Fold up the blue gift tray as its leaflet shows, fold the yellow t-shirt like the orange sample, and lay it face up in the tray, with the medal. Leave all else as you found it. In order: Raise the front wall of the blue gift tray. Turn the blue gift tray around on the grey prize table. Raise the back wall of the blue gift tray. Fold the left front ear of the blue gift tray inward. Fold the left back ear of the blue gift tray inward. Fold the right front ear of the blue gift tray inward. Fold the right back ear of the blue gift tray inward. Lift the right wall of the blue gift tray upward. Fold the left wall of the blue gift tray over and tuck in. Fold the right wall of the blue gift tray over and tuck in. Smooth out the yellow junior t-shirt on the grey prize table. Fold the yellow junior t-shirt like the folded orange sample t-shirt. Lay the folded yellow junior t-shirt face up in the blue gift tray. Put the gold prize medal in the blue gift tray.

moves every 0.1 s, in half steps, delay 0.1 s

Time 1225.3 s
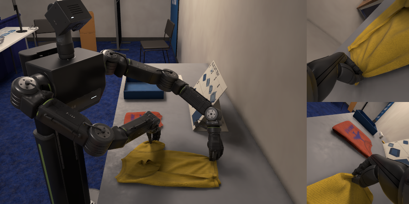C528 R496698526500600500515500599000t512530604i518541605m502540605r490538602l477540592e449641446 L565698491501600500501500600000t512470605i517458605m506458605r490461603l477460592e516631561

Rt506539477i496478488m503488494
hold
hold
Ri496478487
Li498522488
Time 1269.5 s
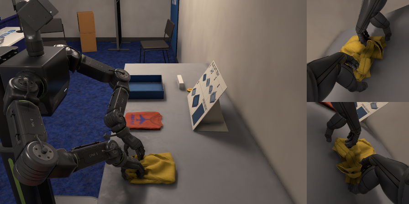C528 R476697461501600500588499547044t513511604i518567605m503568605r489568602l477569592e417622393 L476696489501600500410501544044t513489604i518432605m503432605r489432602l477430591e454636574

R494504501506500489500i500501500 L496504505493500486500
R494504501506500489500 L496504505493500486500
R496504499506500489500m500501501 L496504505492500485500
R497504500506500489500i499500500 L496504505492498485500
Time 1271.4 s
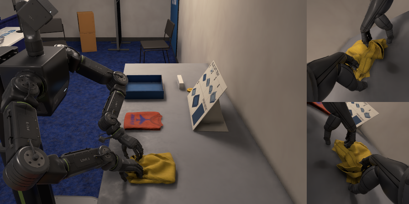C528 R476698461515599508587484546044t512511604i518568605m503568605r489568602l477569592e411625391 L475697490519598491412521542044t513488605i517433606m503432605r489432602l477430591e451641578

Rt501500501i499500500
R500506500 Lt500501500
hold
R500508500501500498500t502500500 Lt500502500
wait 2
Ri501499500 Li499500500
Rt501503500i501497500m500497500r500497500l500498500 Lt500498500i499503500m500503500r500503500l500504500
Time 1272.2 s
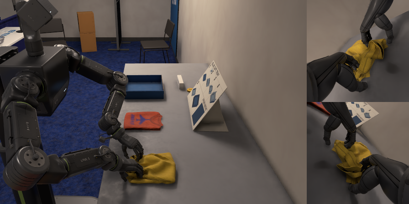C528 R476698461514599508587484546044t512511604i518567605m503568605r489568602l477569592e411625392 L476697489519598491412521542044t513489604i518433605m503432605r489432602l477430591e451641578

Rt501505500i500495500m500495500r500495500l500496500 Lt500495500i500505500m500505500r500505500l500506500
R502506501i500495500m500495500r500495500l500496500 L503506500m500505500r500505500l500506500
Ri500495500m500495500r500495500l500496500 L504508501i500505500m500505500r500506500l500506500
R503506503t501505500i500495500m500495500r500495500l500495500 L506506499t500495500i500504500m500505500r500506500l500506500
Rt500504500i500495500m500495500r500495500 Li500504500m500505500r500506500l500506500
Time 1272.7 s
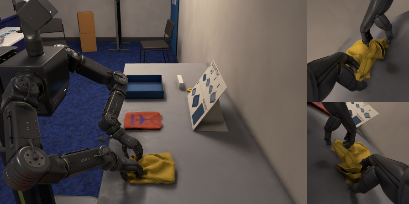C528 R476698462515599508587483546037t512513604i518563605m503564605r490563602l477565592e411625392 L476697489519598491412521542037t513486604i518437605m503438605r489438603l477437591e451641578

R502506501t500504500i500495500m500495500r500495500l500496500 L504506498t500496500i500504500m500505500r500506500l500505500
R502508501t500504500i500494500m500495500r500495500l500495500 L503506500t500496500i500504500m500505500r500506500l500505500
Rt500504500i500494500m500495500r500495500l500495500 L503506500t500496500i500504500m500505500r500506500l500505500
R500508500t500505500i500493499m500495500r500495500l500495500 L503506500t500495500i500505500m500505500r500506500l500505500
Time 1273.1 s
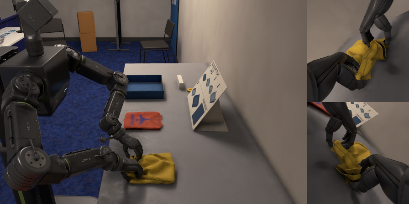C528 R477698462515598508587483546030t513517604i518559606m503559605r490556602l477559592e412625392 L477697489519598491412521542029t513483604i518440605m503444605r489446603l477444592e451641577

R500508500t500505500i500492499r500495500l500495500 L504506498t500495500m500506500r500506500l500505500
R500508500t500505500m500495500r500495500l500495500 Lt500495500i500505500m500506500r500506499l500505500
R499508502t500505500i500496500r500495500l500495500 L503508500t500495500i500505500m500506499r500506499l500505500
R499508502t500505500i500499500m500496501r500495500l500495500 L503508500t500495500i500505500m500507499r500506500l500505500
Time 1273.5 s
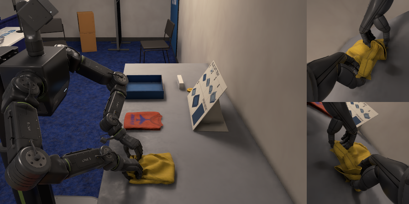C528 R478698462516598509587482546019t513523605i518554606m503555605r489549602l477552592e412626392 L478697489520598490412522542018t513477605i518444605m503450606r489454602l476451592e451641577

R499508502t500505500m500501501r500495500l500495500 L503506500t500495500i500506500m500507499r500505500l500505500
R500508500t500506500m500501500r500495500l500495500 Lt499494500i499501500r501505500l501505500
R500510500t500506500r500494500l500495500 L503508500t499494500m500507500l501505500
Rt500507499r500494500l500494500 Lt500493499m500507499
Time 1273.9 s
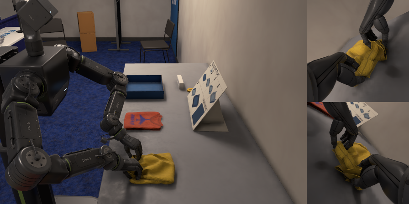C528 R478698462516598508587482546016t513526605i518554606m503555605r489544602l477547592e412626392 L478697488520597490412522542010t513473605i518447606m503454606r489460602l476457592e451641577

R500508500t500507499l500494500 Lt500492500m500507499r500501500
Rt499507500m500501501 L499506502t500492499m501502498
Rt499506500 Lt500492499
Rt499507500 L500508503t501481493i500509498m501510496r500499500l500499500
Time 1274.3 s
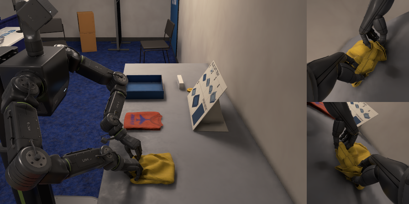C528 R478698462515598509587482546010t513532606i518554606m503555605r489538603l477540592e412626392 L478697488520597490412522542005t513469606i517446605m503456607r490462602l477460592e451641577

Rt500508498i500497499r500505500l499503500 Lt503469484i500517494m501514494
Rt501519492i499490497m500496499r500510500l500510500 Lt506461475i499522491m502517492
R499508502t504533483i499481493m500491497r500507500l500508500
Rt505539475i499476490m501488496r500504500 Lm502516491
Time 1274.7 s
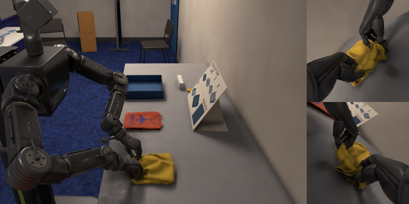C528 R478698462515598509587482546005t513537605i518554605m503555605r489543602l477543592e412626392 L478697488520598490412522542000t515463604i520450605m503457607r490461602l477459592e451641577

Li493516492
Lt504468478i491514493
hold
Rm500491497 Li492515493
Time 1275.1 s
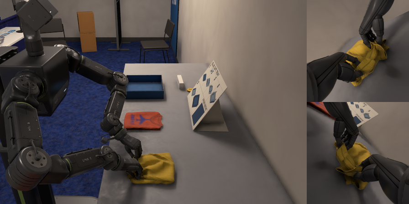C528 R478698463515598509587482546000t512540604i515553605m504553604r489547602l477548592e412626392 L478697488520598490412522542000t513459603i522451605m502458607r490461602l477459592e451641577

Lt505470479i497520492
Li498521491
hold
hold
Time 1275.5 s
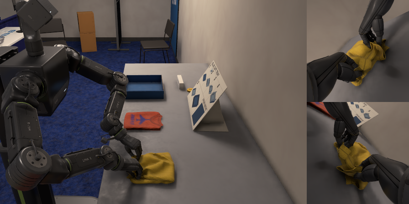C528 R478698463515598509587482546000t512540604i515553605m503553604r489547602l477548592e412626392 L478697488520598490412522542000t514459603i517449605m503459607r490461602l477459592e451641577

hold
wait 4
R501496498 L500496500500500503500
R504486498499500502500 L503486500
R506478499 L504478501502500504500
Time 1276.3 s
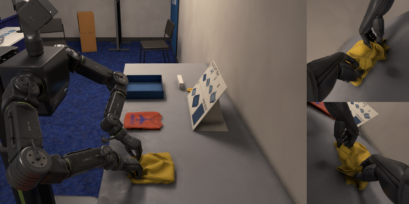C528 R478698463515598509587483546000t512540604i515554605m503553604r489547602l477548592e412626392 L478697488520598490412522542000t516458602i520450605m503459606r490461602l477459592e451641577

R504472501 L504472501
R504468501 L504468501502500504500i496519491r500501500l500501500
R503466503 L504466501
R506466502 L506468502m501506496
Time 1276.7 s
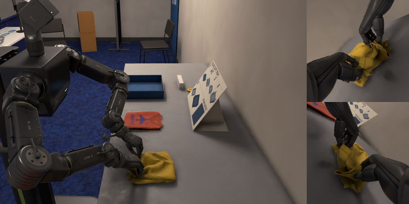C528 R479694462515599508587483547000t512541604i515554605m503552604r489547602l477548592e413623392 L480693488518598491412520543000t517456602i521449605m504467603r490461602l477459592e452639577

R506468502 L506468502502500501500m500503498e511476499
R506468502 L506470502502500504500
R505470504 L504470501
R503478503 L502480501
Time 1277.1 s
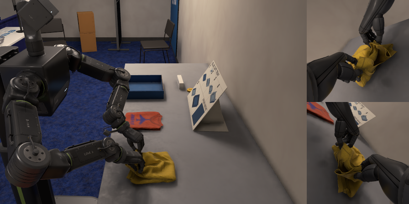C528 R480688462515599508587483547000t512541604i515554605m503552604r489547602l477548592e413621391 L481688488516598492411518543000t518456601i523450605m504470600r490462602l477460592e454635577

hold
hold
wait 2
Lt501474481
L499498502
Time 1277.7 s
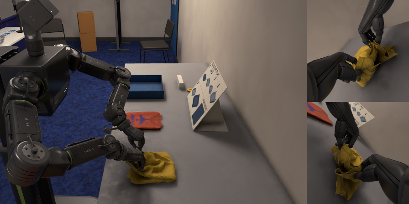C528 R481685462515599508587483547000t512541604i515554605m503552604r489547602l477548592e413619391 L481685488515599493411517543000t518455601i524450605m504470601r490462602l477460592e455634577

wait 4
R496508502 L496508502
R494516501501500496500 L492518501
R492522501 L489524501
R492522501502500494500 L487526503
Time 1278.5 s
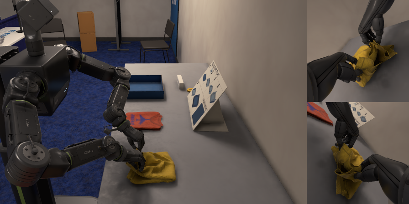C528 R481687462516598508587482546000t512541604i515554605m503552604r489547602l477548592e413620391 L481687488515599493411517543000t518455601i524450605m504470601r490462602l477460592e454634577

R492522501502500494500 L487526503
R493522502502500494500 L489528504
R492522501502500494500 L490526502
R492522501502500494500 L490524502500498497500
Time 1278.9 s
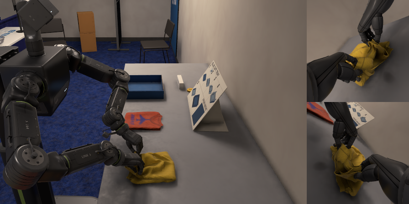C528 R480692462519598510586478546000t512541604i515554605m503552604r489547602l477548592e411624391 L479692488515599493411517543000t518455601i524450605m504470601r490462602l477460592e452638577

R494516501t507535477 L492516501
hold
L497502503500500500500
hold
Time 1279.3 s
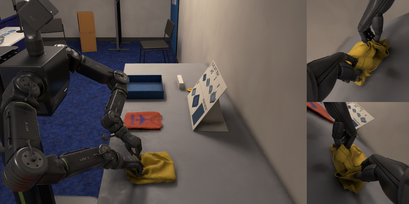C528 R479694462521597511586476546000t512541604i515554606m503552604r489547602l477548592e410625391 L478695488516598493411518542000t518455601i524450605m504470601r490462602l477460592e452640576

hold
R495496503503500497500l500501500
R493496502504498495500t504521488i502485495m500498499r500506501l499506501
R492496501504498495500t502493500i503503500m500509501r500517501l499515501
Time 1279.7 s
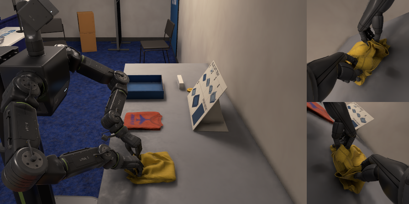C528 R479693462522597512585475546000t512541604i515554606m503553604r489548603l477550592e409625391 L478695489516598493411517542000t518455601i524450605m504470601r490462602l477460592e452640577

R492496501503500497500t501471501i502515500m500515501r500520500l499519500
R492494501501500496500t501469501i501518500m500517501
R493494499501500496500t500472499m500511500r500510499l501510499
R493496499501500496500t500488499i500505500l501506499
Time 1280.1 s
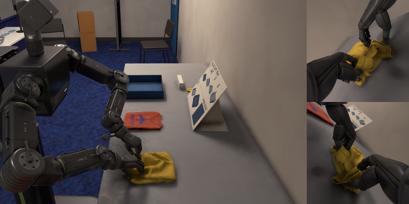C528 R478693462524596513585473546041t513515605i518569606m503568606r489567603l476568592e408625390 L478695488516598493411517542000t518455601i524450605m504470601r490462602l477460592e452640577

R493496499504500495500m500501500
R492496501t499500500
R492494501501500496500
R493494499501500496500
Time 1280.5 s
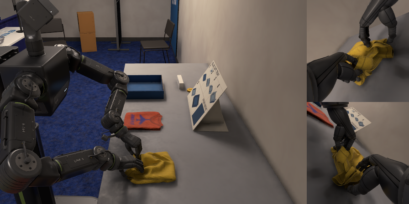C528 R477692462527595515584470546051t513508604i517571606m503571605r489571602l477572592e405625390 L478695488516598493411517542000t518455601i524450605m504470601r490462602l477460592e452640577

R493496499502500494500
R493496499
R493496499501500496500
R493496499501500496500
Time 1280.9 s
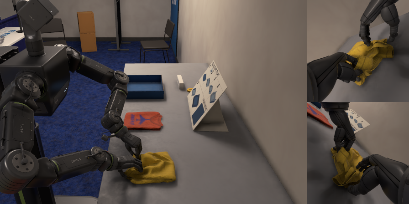C528 R476692462529594516583467545051t512508604i517571606m503571605r489571602l477572592e404626389 L478695488516598493411517542000t518455601i524450605m504470601r490462602l477460592e452640577

R494494501503500497500
R494496501503500497500
hold
hold
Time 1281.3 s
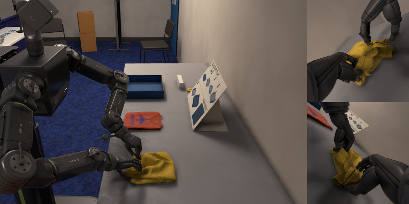C528 R475691461531594517582465545051t512508604i517571606m503571605r489571602l477572592e402626389 L478695488516598493411517542000t518455601i524450605m504470601r490462602l477460592e452640577

hold
R509500502
R519502503
R527504502499502502500
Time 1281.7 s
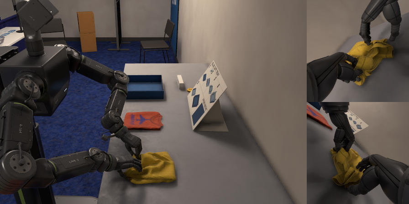C528 R476691461531594517582465545051t512508604i517571606m503571605r489571602l477572592e402626389 L478695488516598493411517542000t518455601i524450605m504470601r490462602l477460592e452640577

R530504501
R526508503
R520512507
R512512505
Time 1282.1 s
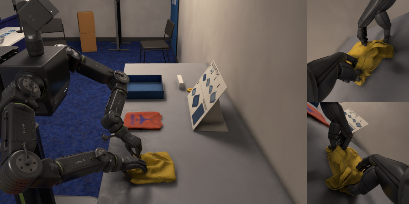C528 R482693462530594516583466544051t512508604i517571606m503571605r489571602l477572592e406628391 L478695489516598493411517542000t518455601i524450605m504470601r490462602l477460592e452640577

hold
hold
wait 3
R499500502
R499504502
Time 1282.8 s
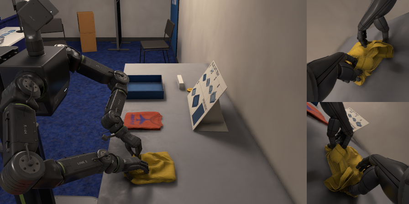C528 R482694462530594516583466544051t512508604i517571606m503571605r489571602l477572592e407629391 L478695488516598493411517542000t518455601i524450605m504470601r490462602l477460592e452640577

R497506500
R496508502
R496506502
R499506502
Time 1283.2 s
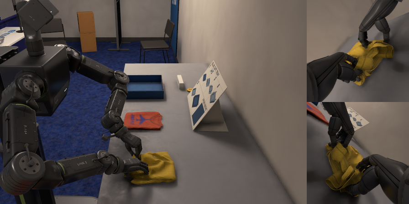C528 R482695462530594516583466544051t512508604i517571606m503571605r489571602l477572592e407629392 L478695488516598493411517542000t518455601i524450605m504470601r490462602l477460592e452640577

R499506502497498500500
R499508502
hold
hold
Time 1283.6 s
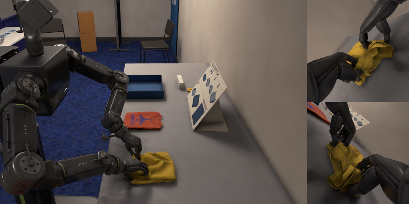C528 R482696462530594516583466545049t512509604i517571606m503571605r489571602l477572592e407629392 L478695489516598493411517542000t518455601i524450605m504470601r490462602l477460592e452640577

R502498501
R502498501t501498501
hold
R499500502
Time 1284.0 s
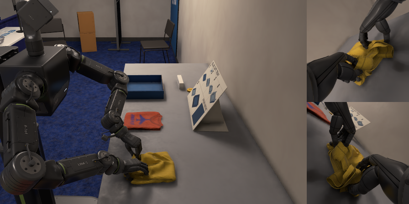C528 R482696462530594515583467545050t513509605i517571606m503571605r489571602l477572592e407629392 L478695488516598493411517542000t518455601i524450605m504470601r490462602l477460592e452640577

hold
Rt500498500
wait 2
Rt500503500i500497500m500495500r500496500l500495500
R499502502t500504500r500495500
Rm500495500r500495500l500495500
Rt500504500i500496500m500495500r500495500l500495500
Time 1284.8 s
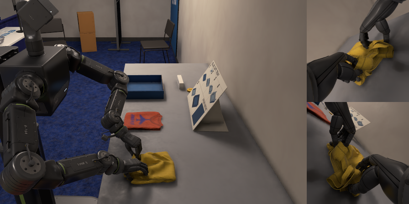C528 R482696462530594516583467545045t513511605i517569606m503567606r489568602l477568592e407629392 L478695489516598493411517542000t518455601i524450605m504470601r490462602l477460592e452640577

Rt500504500i500495500m500495500r500495500l500495500
Rt500504500i500495500m500495500r500495500l500495500
Rt500504500i500494500m500494500r500494500l500495500
Rt500504500i500493500m500494500r500494500l500495500
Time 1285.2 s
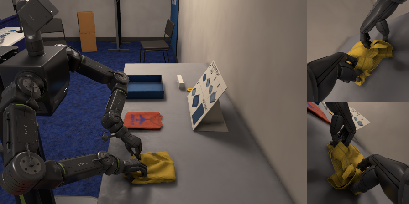C528 R482696462530594516583466545034t513516605i517564606m503561606r489561602l477562592e407630392 L478695488516598493411517542000t518455601i524450605m504470601r490462602l477460592e452640577

Rt500505500i500493500m500494500r500494500l500495500
Rt500505500i500492500m500494500r500494500l500495500
Rt500506500i500492500m500494500r500494500l500495500
Rt500506499i500492499m500494499r500494500l500495500
